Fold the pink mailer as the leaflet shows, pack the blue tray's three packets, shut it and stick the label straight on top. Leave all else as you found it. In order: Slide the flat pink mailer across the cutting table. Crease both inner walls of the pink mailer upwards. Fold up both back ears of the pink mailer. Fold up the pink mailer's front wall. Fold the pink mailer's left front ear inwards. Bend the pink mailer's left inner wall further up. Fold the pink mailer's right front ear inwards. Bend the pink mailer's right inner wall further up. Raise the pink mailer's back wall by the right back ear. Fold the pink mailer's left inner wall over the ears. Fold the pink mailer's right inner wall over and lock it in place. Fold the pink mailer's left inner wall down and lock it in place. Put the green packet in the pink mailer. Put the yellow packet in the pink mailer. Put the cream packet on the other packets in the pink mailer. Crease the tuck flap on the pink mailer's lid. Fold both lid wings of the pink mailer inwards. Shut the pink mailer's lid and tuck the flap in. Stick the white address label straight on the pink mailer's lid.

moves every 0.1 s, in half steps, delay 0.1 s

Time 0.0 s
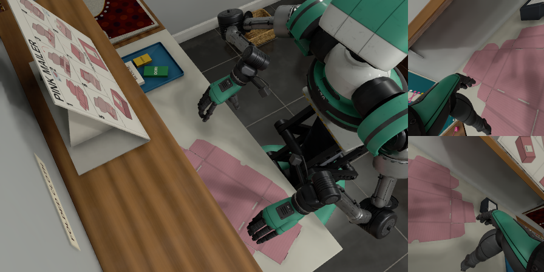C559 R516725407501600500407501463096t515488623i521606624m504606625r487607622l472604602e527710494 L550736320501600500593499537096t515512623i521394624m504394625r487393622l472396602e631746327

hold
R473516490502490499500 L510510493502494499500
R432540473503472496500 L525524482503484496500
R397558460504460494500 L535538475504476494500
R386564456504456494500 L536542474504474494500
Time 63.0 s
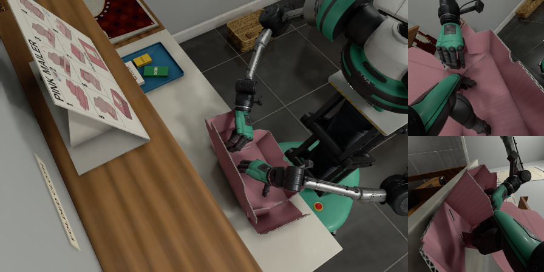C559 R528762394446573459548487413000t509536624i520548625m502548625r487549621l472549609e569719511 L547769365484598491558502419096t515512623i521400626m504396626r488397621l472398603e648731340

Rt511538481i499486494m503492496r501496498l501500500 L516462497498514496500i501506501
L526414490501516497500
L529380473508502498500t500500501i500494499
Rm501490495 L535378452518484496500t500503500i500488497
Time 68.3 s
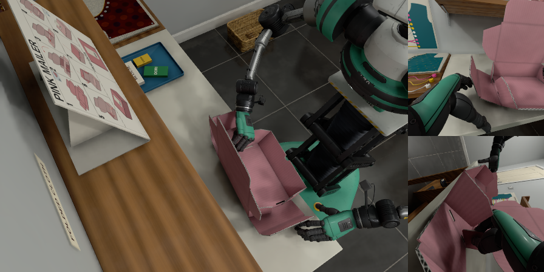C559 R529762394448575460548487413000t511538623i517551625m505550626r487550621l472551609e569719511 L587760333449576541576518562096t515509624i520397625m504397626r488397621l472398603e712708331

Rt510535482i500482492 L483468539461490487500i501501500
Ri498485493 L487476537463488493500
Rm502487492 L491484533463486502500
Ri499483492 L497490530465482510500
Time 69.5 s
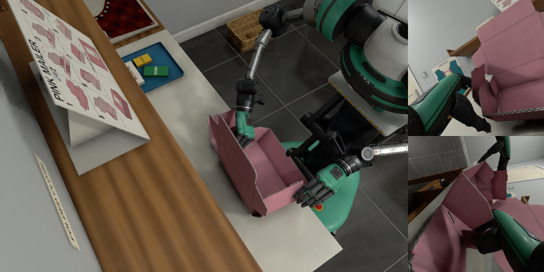C559 R529762394448575460548487413000t512538624i521550626m505549626r487550621l473550609e569720511 L582752350439573468552566554096t515509624i522396625m504397626r488397621l472398603e708734390

L474504501503524470500
Rt508535482m501485490 L480504500506522475500
hold
Li501496498
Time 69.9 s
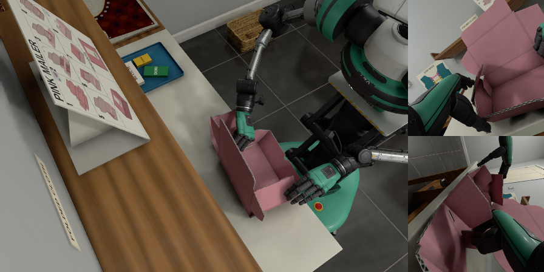C559 R529762394448575460548487413000t512538624i521550626m504549626r487550621l472551609e569720511 L577753351449582475569557545096t515509624i521398625m504397626r488397621l472398603e703737372

Rt508535482i498485494m502486492 Li501496498
Li501495497
Ri497487495m502487492 Li501495497
Ri496490496 Li501494497
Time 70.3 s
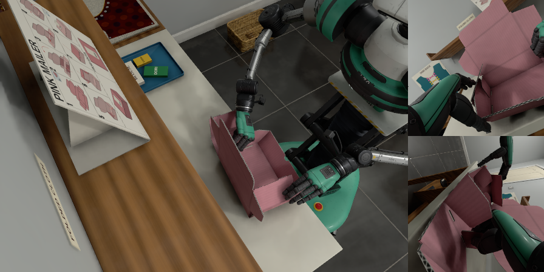C559 R529762394448575460548487413000t512537624i524549625m503549625r487550621l472551609e569720511 L577753352449583476570555545096t515509624i521397625m504397626r488397621l472398603e703737371

Ri497488495 Li501494497
Ri500483492m502486491 Li501494497
hold
hold
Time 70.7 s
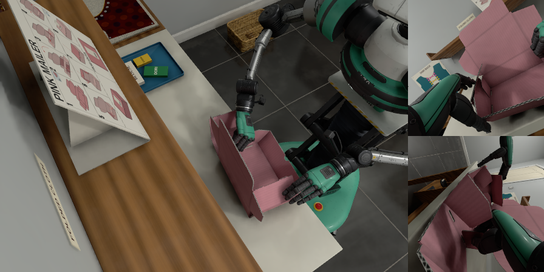C559 R529762394448575460548487413000t511538624i519550625m504549626r487550621l472551609e569720511 L577753351449583477570555545096t515509624i521395624m504397626r488397621l472398603e703737371

Rt508535482i499484493 Li502496497
Lt500498501i501496498r500502500l500498499
Ri498485494 L496500502502498495500t500491501i501500500m500506500r500507500l500502501
Ri497487495 L494498505504496489500t500486501i500501501m500511500r500512500l500507504
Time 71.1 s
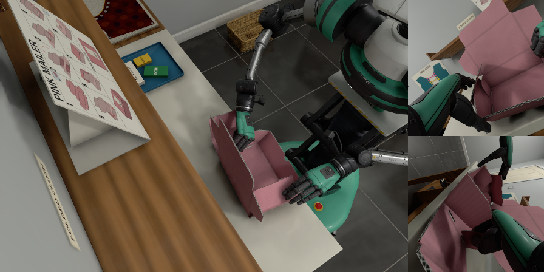C559 R529762394448575460548487413000t511537624i522549625m504549625r487550621l472551609e569720511 L577753351449583477570555545096t515509624i521394624m504397626r488397621l472397603e703737371

Ri496490496 L492498506503496488500m500511500r500513500
L493498503501496488500t500504499m500511499r500513500l500506503
Ri499484493l502498499 L494498501500496491500m500512499r500512500l500508503
L494498501500496491500t500493500i500508502m500501500r500495500l500502501
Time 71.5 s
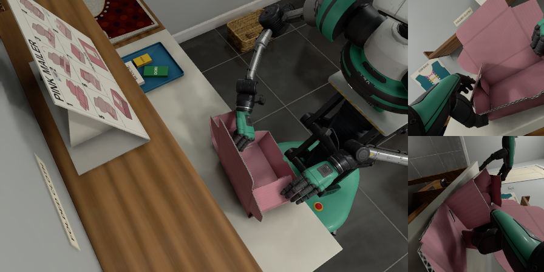C559 R529762394448575460548487413000t511538624i521550626m504549625r487550621l472551609e569720511 L576753352456587476573550548082t515498625i521394624m504407625r488413621l472404607e699739371

L494500501501496493500
L495502498499496494500
L494500496499494494500t500494500i500507501m500501500r500499500l501501500
L495500498498494492500i500507501m500502500r500502500l501502501
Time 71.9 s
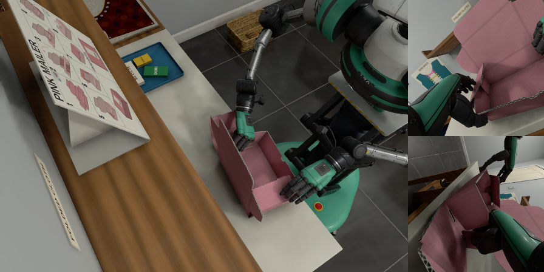C559 R529762394448575460548487413000t511538624i521550625m504549625r487550621l472551609e569720511 L575753352461588475573547550075t515494625i521399625m504409625r488408621l472406608e695741372

L493500499498494492500t500496500m500503500r500503500l500502501
L493500499499496494500t500494500i500505501m500503500r500503500l500502501
L493500499499494494500t500493500i500506501m500503500l500502501
L492502497499494494500t501492500i500506501m500503500r500502500l500502501
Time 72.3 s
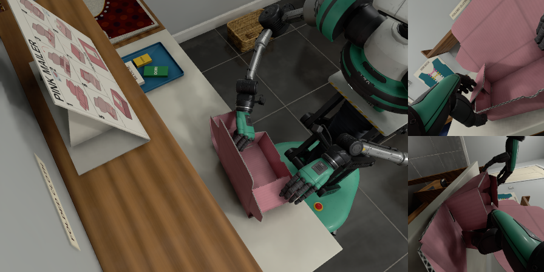C559 R529762394448575460548487413000t511538624i521550625m504549625r487550621l472551609e569720511 L574752352466590472573544552069t515491625i521403626m504412625r488411621l472409609e691743374

L492502497500494491500t501491499i500507500m500503499r500502500l500502500
L492504497500494491500t501490499i500507500m500504500r500503500l500503500
L492504497502494490500t500490499i500508500m500505500r500503500l500503500e473506499
L493506499502494490500t500489499i500509500m501506500r500504500l500504500e472506491
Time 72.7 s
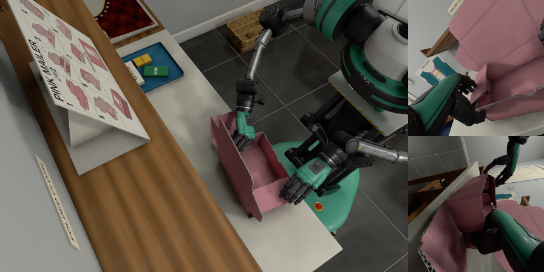C559 R529762394448575460548487413000t511538624i521550625m504549625r487550621l472551609e569720511 L573752351471591470573541555058t515484624i521408626m504415625r488414621l473412609e686744375

L493506499500492491500t501489498i500509500m501507500r500505500l500504500e473504486
L493506499499492494500t501490498i500508500m501508500r500505500l500504500e476504487
L491506500498492490500t501490498i500507499m500509499r500505500l500504500e471502481
L491506500497494484500t502489498i500506499m500509499r500504500l500504500e460504470
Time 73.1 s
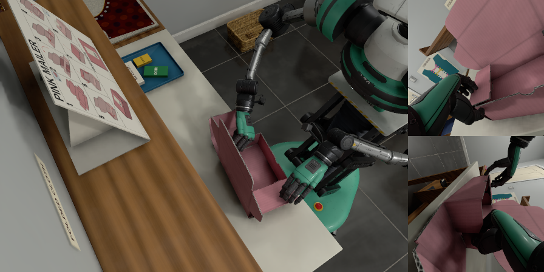C559 R529762394448575460548487413000t511538624i521550625m504549625r487550621l472551609e569719511 L572753351477592469572538559046t514478624i520416626m504418625r488419621l473418609e681745373

L491508500496494478500t502489498i500505499m500509499r500504500l500504500e450502464
Rt507535483m502485491l502499500 L491506500497494475500t502489498i500505500m500507500r500504500l500504500e445500464
L494508501498496481500t503488498i500506500m500507500r500504500l500503500e459496475
L497510499501498488500l500503500e481498487
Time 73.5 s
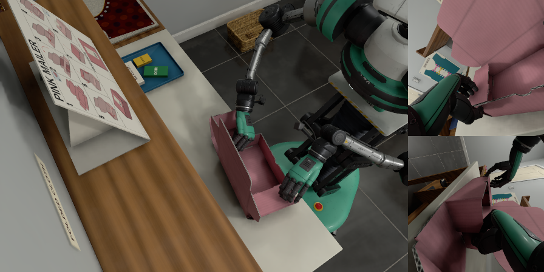C559 R529762394448575460548487413000t511537624i521550625m504549625r487550621l472551609e569720511 L572753351490593465573531561037t513475623i520421625m504425624r488424622l473423609e672745367

L499510498t503492499i501505500r499503500l500503500
Lt502496500i501503500m501503500
Lt502499500i501502500
R498506501t504524490i499490496m501490494r501497499l500499500 Lt502500500i501501500m500502500
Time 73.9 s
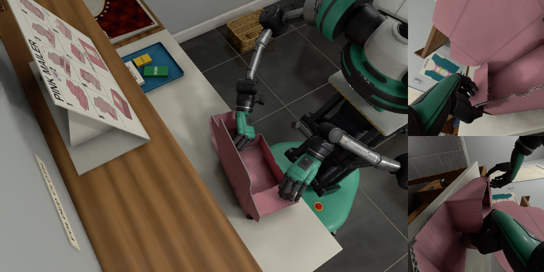C559 R529762394448575460548487413000t510537624i521550625m503549625r487550621l472551610e569720511 L572752351494593464574529561036t513475624i520420625m504427625r487428622l473427609e670745365

R498502501t501506498i500498499m500498499r500499500l500499500 Lt502501500i501500500m500501500
R497498499t500499500i500501500m501501500r500501500l500501500
Rt501499500i500501500m502501500r500501500l501502500 Lt501501500
R501482502501502493500t500499500i500502500m501502500r500502500l500502500 Lt501500500l500501500
